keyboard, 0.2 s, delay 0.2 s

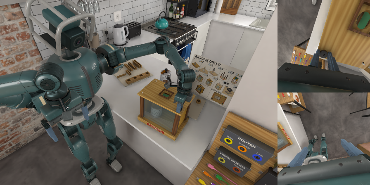R -235 461 360, 0 100 0, -68 0 -73, 110. L 217 642 622, -1 100 -1, 54 1 84, 25. Base. Camera 899, 0 65 76, 100 0 0

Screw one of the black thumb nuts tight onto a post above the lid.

L> e21 x3
